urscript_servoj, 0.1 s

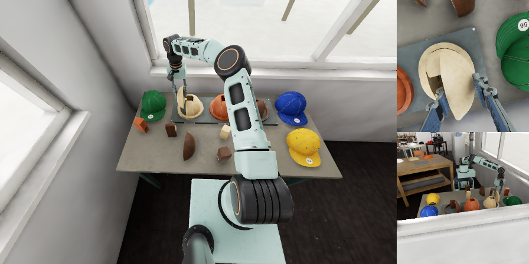R joints -3 69 55 54 -52 78 -134, 632 273 160, 0 -1 -100, 0 100 -1, 43. Torso joints 410. Base. Camera -11 138 731, 53 2 -85, 4 -100 0
servoj([-0.0524, 1.2036, 0.9628, 0.9389, -0.9079, 1.3563, -2.3414])
rq_move(175)
set_torso([0.410])
set_base([0.000, 0.000, 0.0000])

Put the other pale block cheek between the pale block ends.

servoj([-0.0487, 1.2544, 0.9329, 0.9652, -0.9218, 1.2775, -2.3314])
rq_move(200)
set_base([0.000, 0.000, 0.0001])
